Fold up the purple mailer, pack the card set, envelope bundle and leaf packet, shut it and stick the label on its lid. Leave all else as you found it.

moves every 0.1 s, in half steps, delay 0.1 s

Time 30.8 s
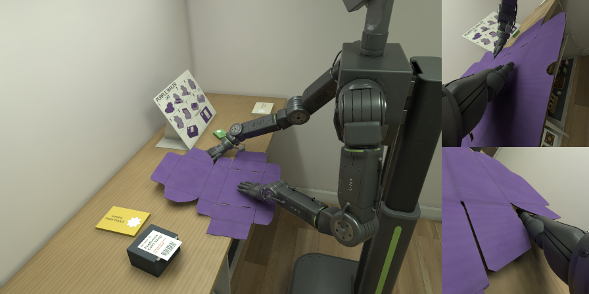C531 R475712554472595488412469463025t548587562i523619583m504629585r485622582l466603571e570644552 L520712492486597521553525419028t546413563i522377579m504368582r485376579l467396571e578659404

R498492480499486504500i500502494 Lr500506506l500501500
R496488473498486506500 Li501505506m499509510r500506506
R489486469i501502497 Lr500507507
R482484465499494504500t501500500 Li501505506m499509510
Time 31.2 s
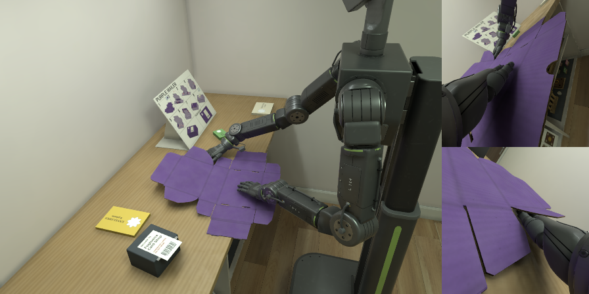C531 R475711552471595485415468458025t546587562i522621578m504629586r485622582l466603571e568643552 L520712493486597521553525419027t546413563i522378580m503369583r485377580l467397572e578659404

R481486468i501501500
R488490479501498503500t500501500i501500501
Rt501500499 Lm501510510r502507507l500500501
Ri500499502 Li502505505
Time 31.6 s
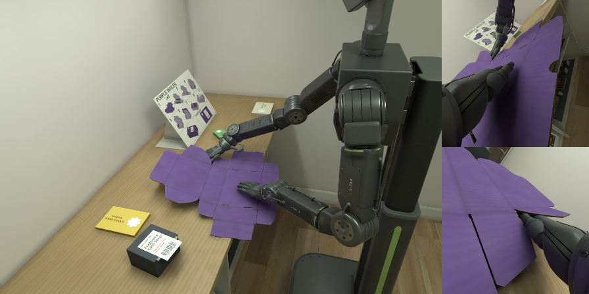C531 R472710548470594483417466457026t546587563i523623577m504629586r485622582l466603571e566643550 L520712492485597521553526419026t546413563i521379581m502369583r484378581l467397571e579659404

Rt503499499 Li503505505m501511511r502507508l499500500
Rt500501499i500499502 Li503505505m502511511r502506507
Rt502500499 Lr502507508
Rt502500499i500499501 L505520497m502511512
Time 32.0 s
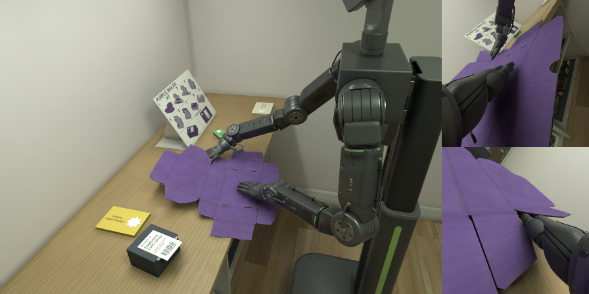C531 R472710548470594484417466456025t545588563i523622579m504629586r485622582l466603571e566643550 L519712492485597522553526420026t546413563i522379581m502370583r484378581l466397572e579659404

R500492494500498500500t503499499 L507524498i502505505m502512512r503507507l501500500
R498476487499490502500 L507526498
R498458480498482506500t504499499i500501499
R501440471498476506500t504499499i499499501 L507524498m502513513r503507508
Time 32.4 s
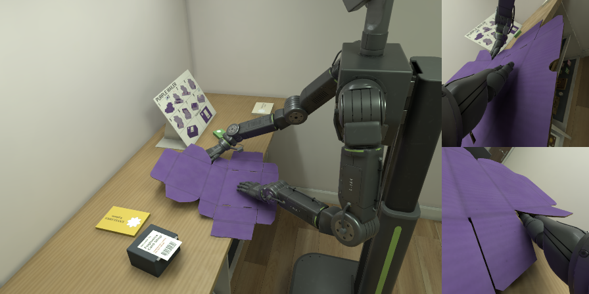C531 R472709547470594483417465456024t544588563i523621580m504629586r485622582l466603571e567643550 L519712492485596522553527420026t546413563i522379581m503370584r485378581l467397571e579659404

R512430464498474506500t505499499i499499501 Li502506506m503514514r503508508
R526422460499472504500
R543420457497472503500t504499499i500500501e560522536 Lm503515515
R565424456499470502500 Li502507507m504516515r503509509
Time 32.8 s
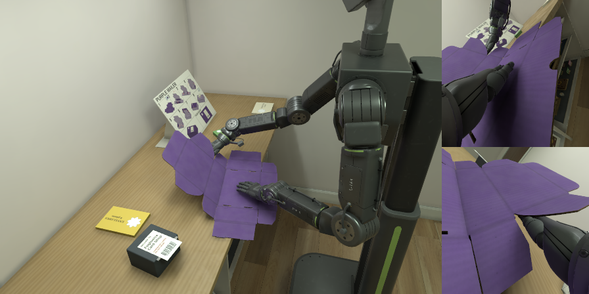C531 R473699543469592477425462446024t547587562i522620581m504629586r485622582l466603571e571645553 L519712492484596523554528420026t546413563i522379580m502369583r484377580l467397571e579659404

R585436461498470499500 Lr503508509
R598452465500470494500 Li501507507m503516515
R603470475502472486500t501500500 Li501507508
R602490483505474478500 Lm503516515r503507508
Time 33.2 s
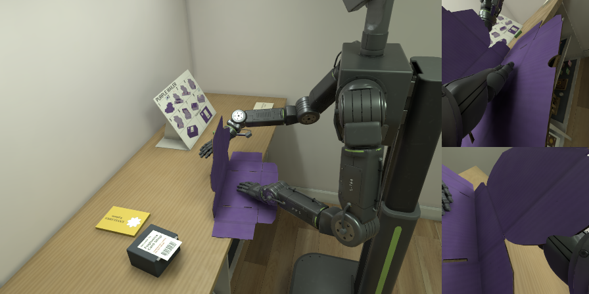C531 R484688536473592473435461434025t549587562i522620582m504629586r485622582l466603571e582648559 L519712492484596523554528420025t546413563i523380581m503370584r485378582l467397571e579659404

R592504490506476475500t499500500 Li501507507r503507507
R563508495505484478500t501499500 Lm504517515r503508508
Rt500500501 Lr503508508
Lr502507507
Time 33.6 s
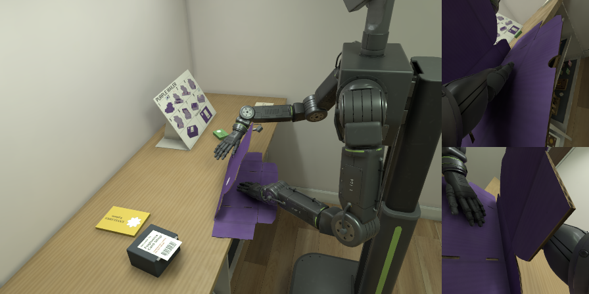C531 R500687533487595473441471425025t548587562i522620582m504629586r485622582l466603571e590649565 L519712492484596523554528420025t546413563i523380582m503371585r485379583l467397571e579659404

hold
Rt499500500 Lr502506506
Li500505506m504516514r502506505
Li500505505r502506505
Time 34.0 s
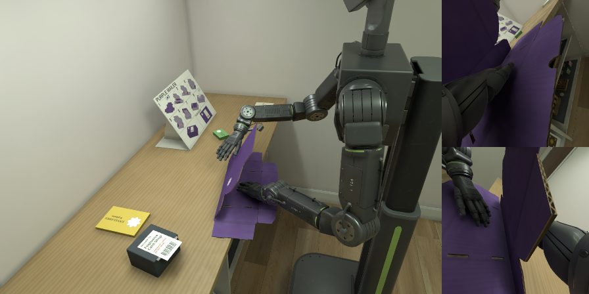C531 R501687533491596473441473424025t547587562i522620582m504629586r485622582l466603571e590648565 L519712493484596523553528420024t546413563i523381582m503371586r485379584l467397571e579659404

R499500502t501500500 Li500505505r502506504
R497500501t502500500 Lr502505503
Rt501500500 Li500505505r502504503
R497502501t499500500 Lr502505504
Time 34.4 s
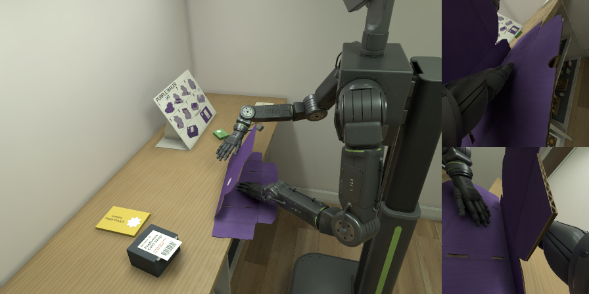C531 R501687534491596473441473424025t547587562i522620582m504629586r485622582l466603571e590648565 L519712493484596523553528420025t546413563i523380582m503371585r485379582l467397571e579659404

Lr502505503
Lm504518515
R502500501 Lr502504504
Rt500500501 Lm505518516r502504505
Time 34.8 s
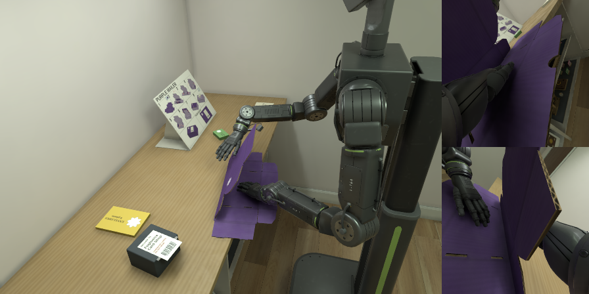C531 R501688534491596473441473424024t546587562i522620582m504629586r485622582l466603571e590648565 L519712493485596523553527420025t546413563i523379581m503370584r486379581l467397571e579659404

R508504501503498491500
R515512501508496475500t501500500
R523520499513494462500e470478515 Lm505519517r502505506
R528524499515494454500t502499500e462466525 Lm505520517r501505506
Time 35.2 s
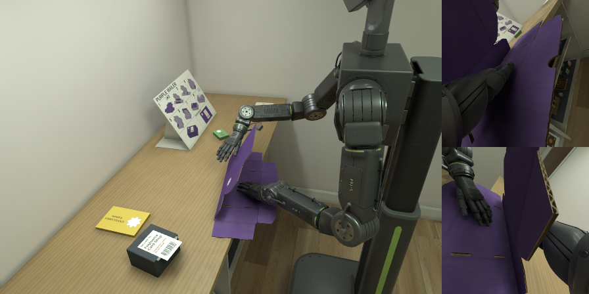C531 R502688534497597475440479423024t546588562i522620582m504629586r485622582l466603571e589648565 L519712493485596523554527420026t546413563i523379581m503370584r486379581l467397571e579659404

R532522500515496454500e464460532
R536518499514498456500e468462532 Li500506507m505520517r501505506
R546512494511500461500e485468533 Lm505520517
R556504489507502466500e503474535 Lr501505506
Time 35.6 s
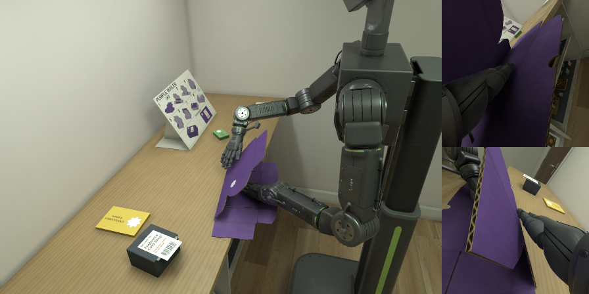C531 R508692533522596483439500421024t546588562i522620582m504629586r485622582l466603571e583642570 L519712493485596523553527420025t546413563i523379581m503370584r486378581l467397571e579659404

R559506488504504476500e516478535 Lm505521518
R552510490501504484500e520486528 Li500507507
R538522494
R525528495
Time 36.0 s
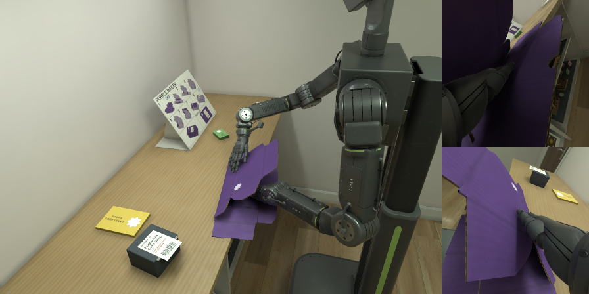C531 R517693532534593484438510423026t546587562i520623579m502630584r485622582l466603571e585639575 L519712493484596523553528420025t546413563i523380582m503371585r486379582l467397571e579659404

R515526499m502499502 Li500505505r501504505
Rm503498503 Lm505521517
R507516498i504495507r500499501
Ri504494508m503496506 Lr501504504
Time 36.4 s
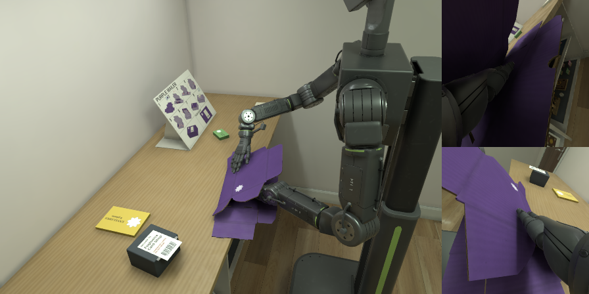C531 R518695532533593482436508423029t547587562i520625575m502633580r485623580l466603571e587639576 L519712493484596523553528420025t546413563i522380582m503371585r485378582l467397571e579659404

Ri505495507m503495506 Lm505522518r500503504
Ri505493509m503494507r499498503 Lr500504504
R507514498i505492510m503493509r499497503
R508518496i505491510r499498502 Lm506522518
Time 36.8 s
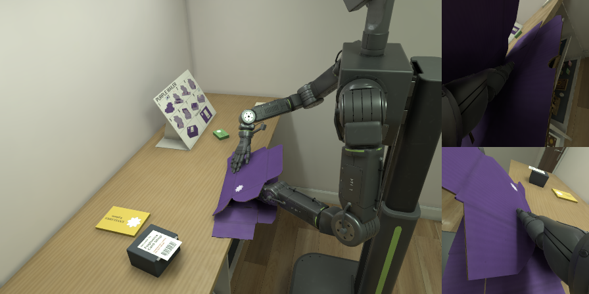C531 R518695532533593481436508424030t548587562i521625575m503633580r485623580l466603571e587639576 L519712493484596523553528420025t546413563i522380582m503371585r485378582l467397571e579659404

R508522496t499500501i505491511m502492509
R508524496i505490511m502491510r499497503 Li500505505
Ri504490511m501491511
R508520496t499501500i503489512m501490511 Lm506523518
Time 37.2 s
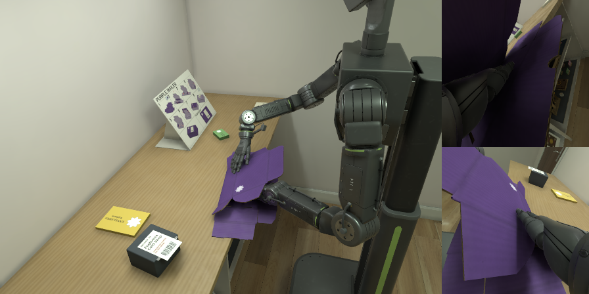C531 R518696532532593481436506424029t547587563i523624576m505633581r486622581l466603571e587640575 L519712493484596523553528420025t546413563i522380582m503371585r485378582l467397571e579659404

Ri503488512m500489512r499497504
Rt500500499i502488512r499497504
Rt501500500i502488512m499488512r499497503 Lr501504504
Rt501500500m499488513
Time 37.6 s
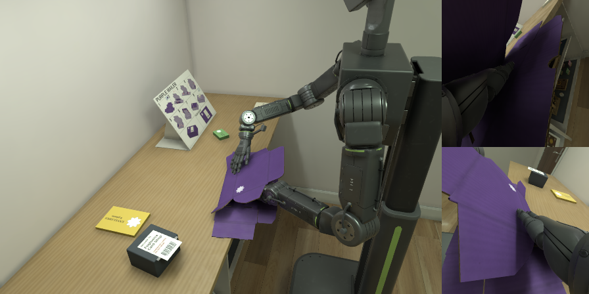C531 R518696531532593480436506424027t546587562i524623578m505631582r485621582l466603571e587640575 L519712493484596523554528420025t546413563i522380582m503371585r485379582l467397571e579659404

Ri501488512m499488513
Rt499500500m498487513
Rt501500500i501488512r499498503 Lm506523518
Rt499500500i501487512
